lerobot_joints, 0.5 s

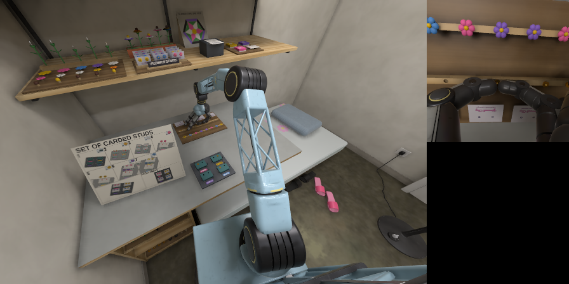R joints 5 50 19 72 -13 60 -92, 875 87 804, -1 5 -100, -27 96 6, 0, tips 0 -14 157, 30 118 163, 0 10 160, -30 119 162. Torso joints 344. Base. Camera 18 186 1496, 67 -15 -72, -22 -98 0
{"j1.pos": 5.4, "j2.pos": 50.2, "j3.pos": 18.5, "j4.pos": 72.0, "j5.pos": -12.7, "j6.pos": 60.4, "j7.pos": -92.5, "grip.pos": 0, "thumb_x.pos": 0.0, "thumb_y.pos": -13.5, "thumb_z.pos": 157.2, "index_x.pos": 30.3, "index_y.pos": 117.9, "index_z.pos": 162.6, "middle_x.pos": 0.0, "middle_y.pos": 10.2, "middle_z.pos": 159.9, "ring_x.pos": -30.3, "ring_y.pos": 119.5, "ring_z.pos": 161.5, "t1.pos": 344.4, "forward.pos": 0.0, "left.pos": 0.0, "turn_left.pos": 0.0}

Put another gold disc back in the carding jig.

{"j1.pos": 5.5, "j2.pos": 49.9, "j3.pos": 18.6, "j4.pos": 71.9, "j5.pos": -12.6, "j6.pos": 60.7, "j7.pos": -92.5, "grip.pos": 0, "thumb_x.pos": 0.0, "thumb_y.pos": -13.6, "thumb_z.pos": 157.0, "index_x.pos": 30.3, "index_y.pos": 115.6, "index_z.pos": 163.9, "middle_x.pos": 0.0, "middle_y.pos": 8.6, "middle_z.pos": 159.3, "ring_x.pos": -30.3, "ring_y.pos": 119.3, "ring_z.pos": 162.0, "t1.pos": 344.4, "forward.pos": 0.1, "left.pos": 0.0, "turn_left.pos": 0.0}
